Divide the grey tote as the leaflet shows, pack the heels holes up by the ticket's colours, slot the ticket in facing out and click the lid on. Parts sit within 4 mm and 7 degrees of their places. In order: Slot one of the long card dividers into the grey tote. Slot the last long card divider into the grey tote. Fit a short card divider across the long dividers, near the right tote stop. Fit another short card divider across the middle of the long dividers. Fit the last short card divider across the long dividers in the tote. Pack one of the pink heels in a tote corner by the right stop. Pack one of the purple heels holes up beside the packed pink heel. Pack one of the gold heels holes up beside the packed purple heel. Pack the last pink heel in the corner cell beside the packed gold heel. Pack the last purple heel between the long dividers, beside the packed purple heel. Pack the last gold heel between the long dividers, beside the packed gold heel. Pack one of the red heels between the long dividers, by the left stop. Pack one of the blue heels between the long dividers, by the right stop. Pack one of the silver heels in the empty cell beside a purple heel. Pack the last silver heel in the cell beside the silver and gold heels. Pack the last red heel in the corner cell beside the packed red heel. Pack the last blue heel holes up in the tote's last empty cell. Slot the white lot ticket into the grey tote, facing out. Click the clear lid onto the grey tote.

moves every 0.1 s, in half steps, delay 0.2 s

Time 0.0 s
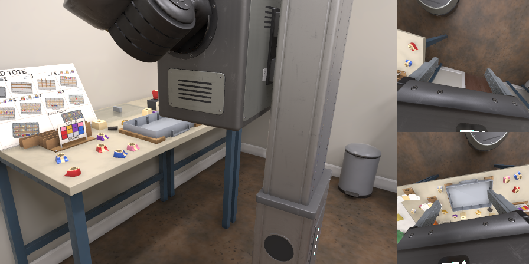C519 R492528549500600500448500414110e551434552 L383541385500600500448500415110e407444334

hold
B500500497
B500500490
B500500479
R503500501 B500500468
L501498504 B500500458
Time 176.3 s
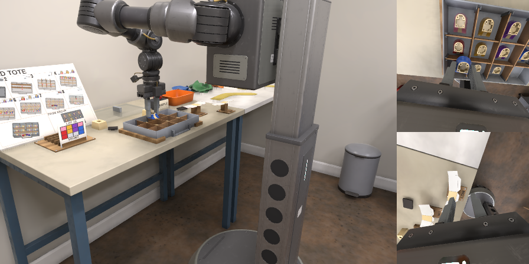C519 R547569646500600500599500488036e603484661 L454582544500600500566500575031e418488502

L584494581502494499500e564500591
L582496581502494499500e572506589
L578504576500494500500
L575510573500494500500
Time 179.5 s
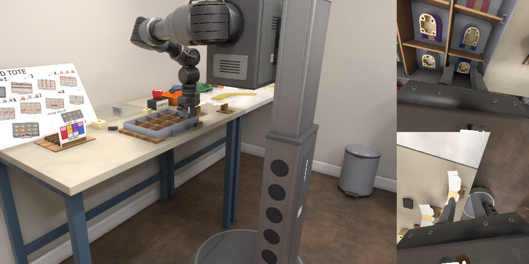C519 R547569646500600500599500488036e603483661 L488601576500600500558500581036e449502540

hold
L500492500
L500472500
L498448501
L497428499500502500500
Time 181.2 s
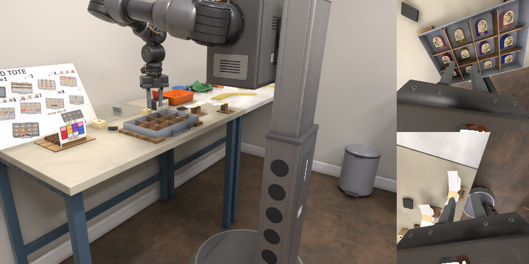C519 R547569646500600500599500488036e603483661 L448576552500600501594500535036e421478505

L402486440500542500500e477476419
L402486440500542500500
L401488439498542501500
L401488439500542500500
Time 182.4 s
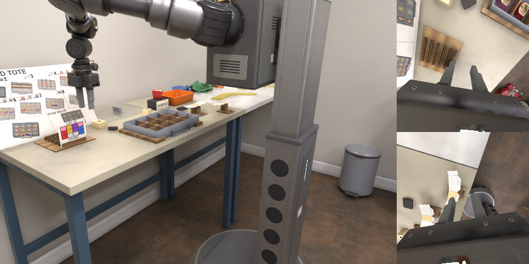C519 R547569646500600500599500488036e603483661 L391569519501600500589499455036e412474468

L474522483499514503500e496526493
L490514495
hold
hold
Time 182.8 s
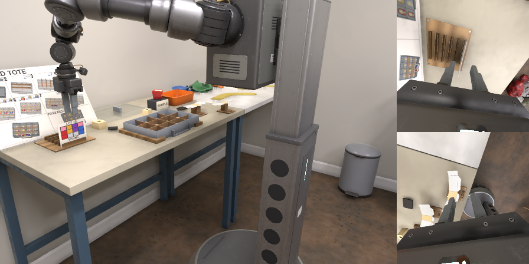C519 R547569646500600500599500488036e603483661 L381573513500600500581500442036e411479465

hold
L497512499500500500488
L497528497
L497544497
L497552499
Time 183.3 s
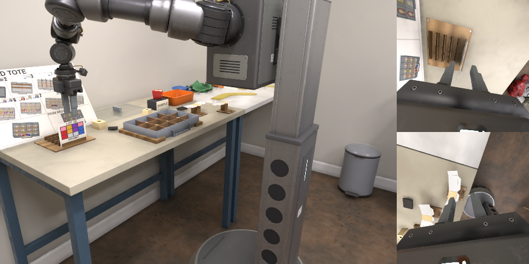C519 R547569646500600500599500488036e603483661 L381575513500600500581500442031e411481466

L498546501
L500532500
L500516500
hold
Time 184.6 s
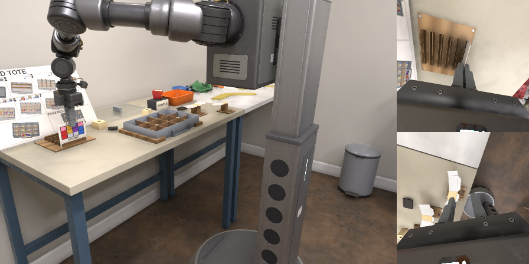C519 R547569646500600500599500488036e603483661 L381585512500600500582500443001e410487467

L499468503
L503444503
L510426505
L533432511
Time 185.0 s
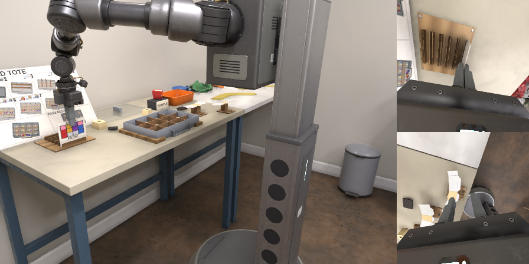C519 R547569646500600500599500488036e603483661 L380582512500600499582499442001e411483466

L562448523
L585468532
L597480537
L604486539
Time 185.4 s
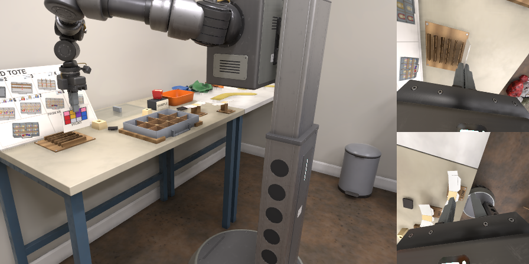C519 R547569646500600500599500488036e603483661 L387570515500600500582500443001e411477464

L607490540e503484522
L609494541
L609496541
L612496543501502497500
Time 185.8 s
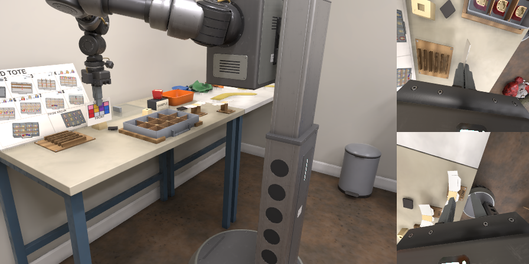C519 R547569646500600500599500488036e603483661 L410567523499600500582500443001e412474468

L614496542
L611496541
L612496543
L612496543e524490591
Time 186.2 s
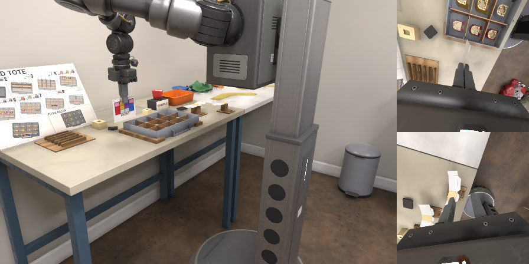C519 R547569646500600500599500488036e603483661 L430566530500600500581500442001e413473476

L612496543
L610498543
L612500543
L607506540
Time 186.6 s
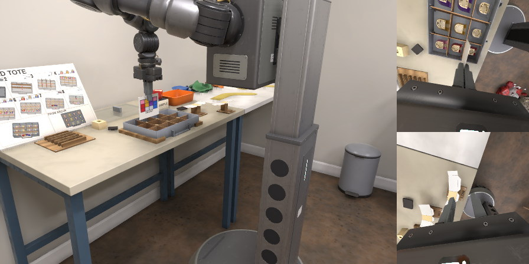C519 R547569646500600500599500488036e603483661 L452565538500600500581500442001e418472494

L602512537
L582520529
L552524519
L524522509
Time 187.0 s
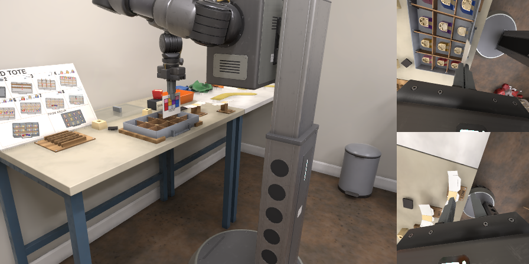C519 R547569646500600500599500488036e603483661 L476567547500600500581500442001e430474519

L507512502
hold
hold
hold
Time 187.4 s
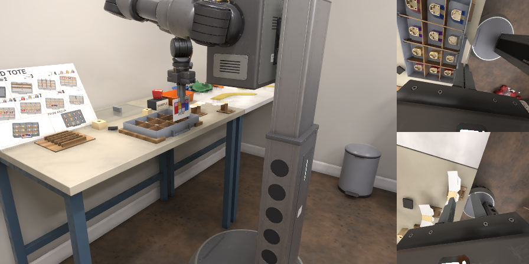C519 R547569646500600500599500488036e603483661 L481570549500600500582500442001e432477522

L503510501497500503500e515490516
L503520503492500507500e529488533
L504528505488500508500e538492543
L504530505488500508500e535502539
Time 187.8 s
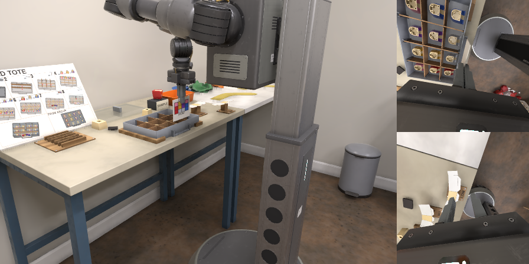C519 R547569646500600500599500488036e603483661 L481571549499600499581500442001e435475525

L503528503
L501524502497500503500
L498518501
L500514500
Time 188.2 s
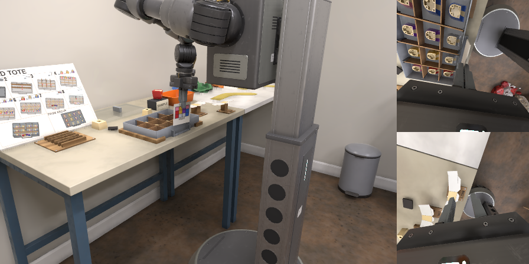C519 R548569646500600500599500488036e603483661 L482577550495600492581500442001e440477531

L503510501
L504508505
L503508503
L500510500503500497500
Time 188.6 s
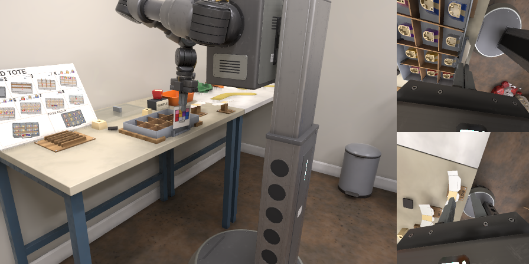C519 R547569646500600500599500488036e603483661 L482580550494600492582500442001e441479532

L499516496508500493500
L496518495512500492500
L496520495512500492500
L496520493510500493500e473534473
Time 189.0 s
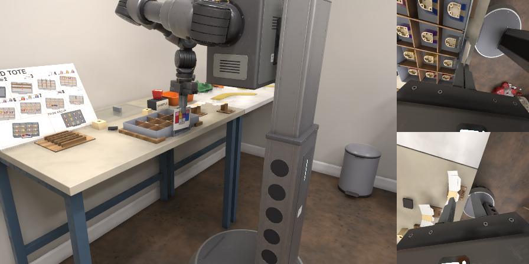C519 R547569646500600500599500488036e603483661 L482582550496600495581500442001e438482529

L497516497e482530483
L499510498
hold
hold
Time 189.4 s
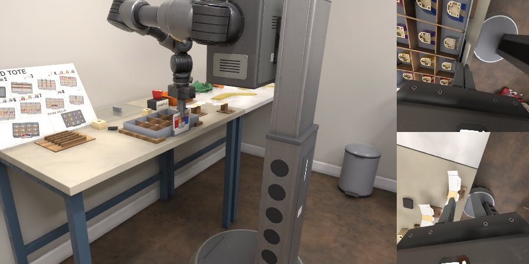C519 R547569646500600500599500488036e603483661 L481585549500600500582500442001e434486526

hold
L500500500
hold
hold
hold
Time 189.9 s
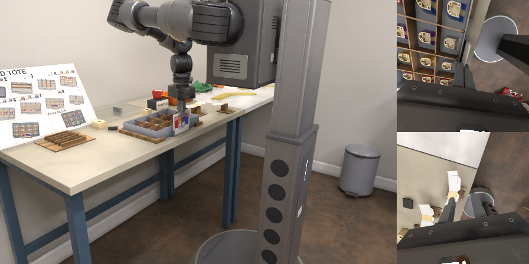C519 R547569646500600500599500488036e603483661 L481585549500600500582500442001e433487526

L500500500500500500531
L500502500
L500504500
hold
hold
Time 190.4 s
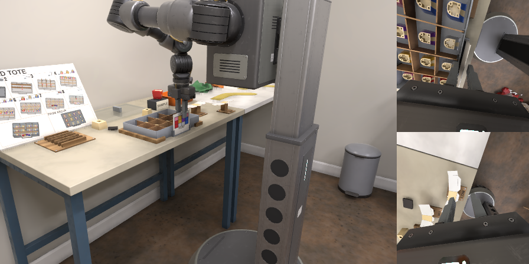C519 R547569646500600500599500488036e603483661 L481586549500600500582500442032e433487526

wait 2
L499498498
L499490498
L500472500
L499452496
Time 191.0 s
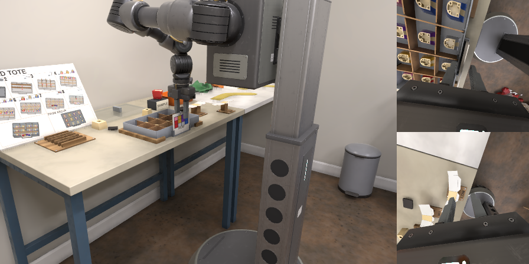C519 R547569646500600500599500488036e603483661 L481585549500600500582500442032e433487525

L493434490500496500500
L482432476500490500500
L465446454500480500500
L450464432500472500500
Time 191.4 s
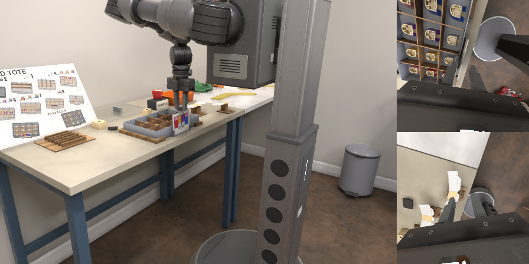C519 R547569646500600500599500488036e603483661 L480575548500600500583500444032e433480523

L439476418500466500500
L435484413500464500500e451480398
L434488409498462501500e452482387
L434492408498462501500e458488379
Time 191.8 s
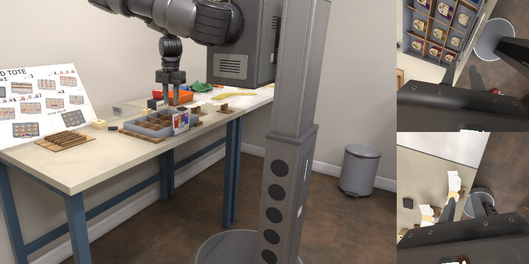C519 R547569646500600500599500488036e603483661 L468568532500600501593500464032e422471504

L433494406500462500500e465496366
L430494404500460500500
L429494405500460500500
L431494406498462501500
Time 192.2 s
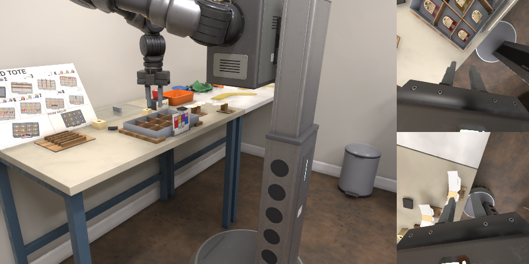C519 R547569646500600500599500488036e603483661 L456566516500600501599500487032e415470485

L431494406498462501500
L432492408498462501500e519506352
L431494406500460500500e531512352
L432494408500462500500e539516364
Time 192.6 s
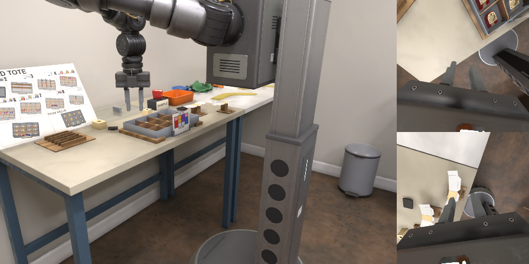C519 R547569646500600500599500488036e603483661 L442565497500600500599500514032e413472454

L435494413500464500500
L443494424498468501500
L460496445498476501500
L475498468498486501500
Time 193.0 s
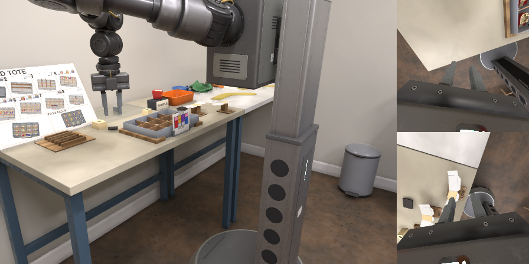C519 R547569646500600500599500488036e603483661 L428564479501600501592499539032e420475425

L488498487
L494498495499498503500
hold
hold
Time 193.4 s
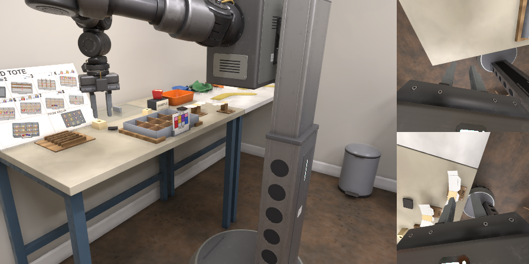C519 R547569646500600500599500488036e603483661 L423564473501600500588499547032e424478416

hold
B507500500
B520500500
B536500500
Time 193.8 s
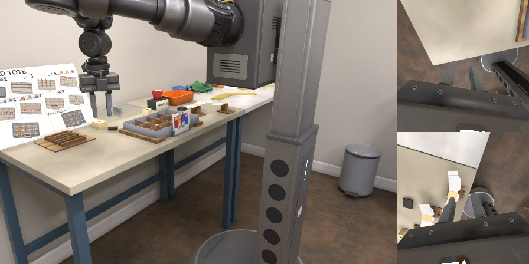C519 R547568646499600500599501488036e602483662 L423563473499600500588501548032e424478416

L492506507499500498500 B548500500
R491504505499500498500 B555500501
B555500501
B549500501
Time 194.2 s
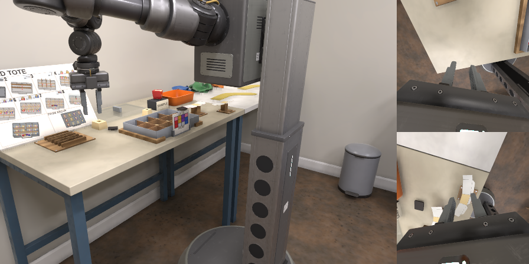C519 R534569655499600500599501488036e592483669 L410564482500600500588500548032e414478423

B537500500
B520500500
B507500504
B500500517
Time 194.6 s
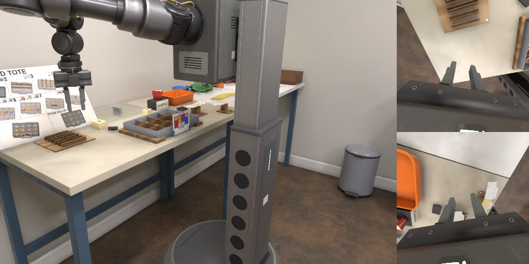C519 R518569666500600500599500488036e574483681 L394564494500600500588500548032e396478436

L506496494 B499500536
R496498499 B499500553
B500500562
L495502497 B500500565
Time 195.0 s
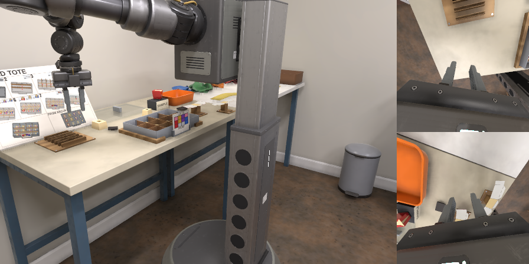C519 R506569664500600500600500497036e560483685 L399563481500600500583500555032e405478424

L501500497 B500500563
R504500499 B500500553
L503498501 B500500537
R501502502 B500500518
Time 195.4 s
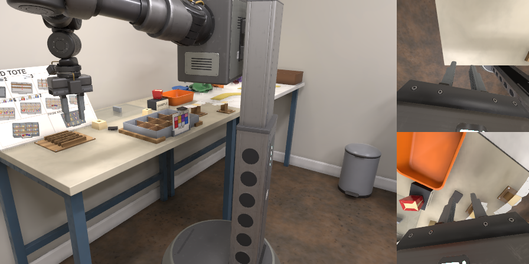C519 R482568658500600500599500515036e531483688 L409564458500600500572500569032e425478403

R501502504 L497500505
hold
L501498504
hold
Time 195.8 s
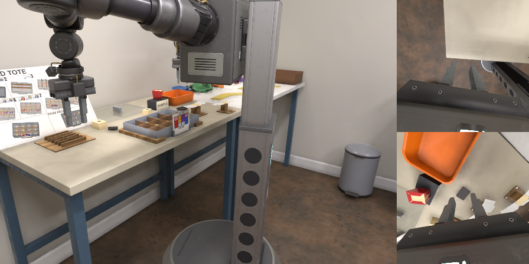C519 R478569657500600500598500518036e526483688 L411564455500600500570500572032e429478400

L499500498
hold
hold
hold
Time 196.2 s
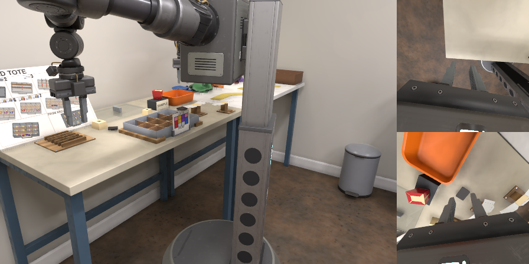C519 R478569657500600500598500518036e526483688 L410564455500600500570500572032e428478401

R486502490500496500504
R467506475500490500500
R441510458500482500500
R421514447500478500500
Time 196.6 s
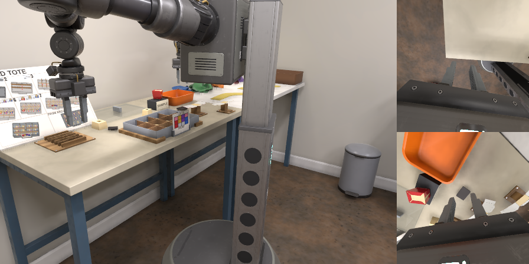C519 R476569656500600500598500520036e525483688 L411563455500600500570500572032e428478401

R410516440500474500500
R408516441500474500500
R409516442500474500500e390490455
R407516443500474500500
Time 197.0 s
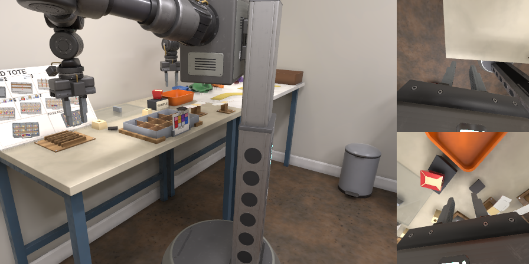C519 R460572645500600500594500535040e504481684 L410564455500600500570500572032e428478401

R404516446501472502500
R400516449499472503500
R400516456498472501500
R398516461500474500500
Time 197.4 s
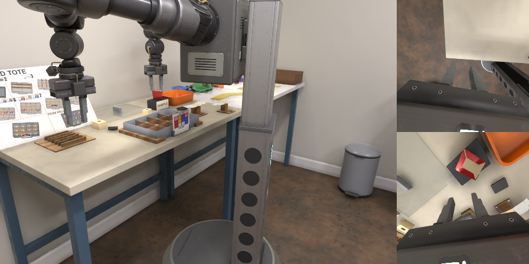C519 R439576633500600500584500554040e478481671 L410564455500600500570500572032e428478401

R396516468501474502500
R394516474501474502500e430510430
R392518481501474502500e433512425
R395522485500474500500e435514420
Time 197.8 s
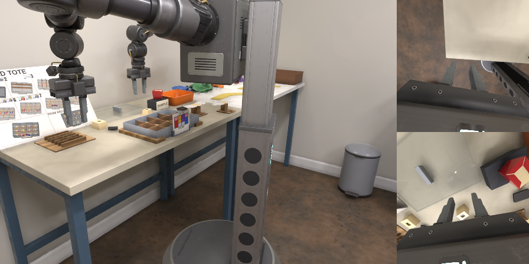C519 R417579627500600500573500568040e462483658 L410564455500600500570500572032e428478401

R405530485500476500500
R417532488501480502500
R444534494501486502500
R468530499
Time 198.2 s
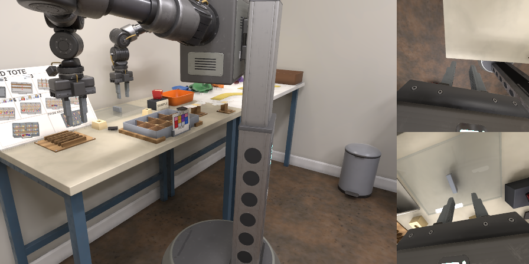C519 R400584624501600500562500579040e452486645 L410564455500600500570500572032e428478401

R490520501
R499508503
hold
hold
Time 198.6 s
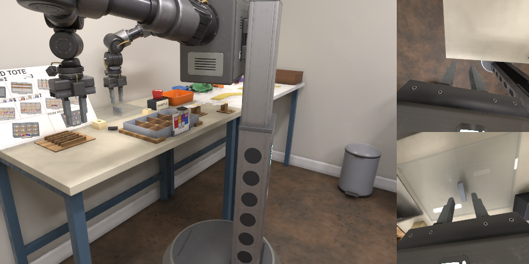C519 R394589624500600500558500581040e447491637 L410564455500600500570500572032e428478401

hold
R498512501
R496526501
R498542501
R496548501
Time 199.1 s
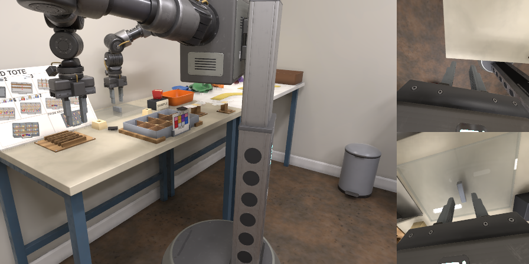C519 R394589624500600500558500581040e447492637 L410564455500600500570500572032e428478401

R499542498
R499530498
R500514500
hold
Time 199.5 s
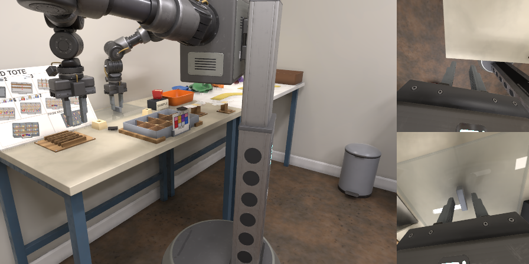C519 R393598624500600500558500581040e446498635 L410564455500600500570500572032e428478401

hold
R500500500500500500460
hold
hold
hold
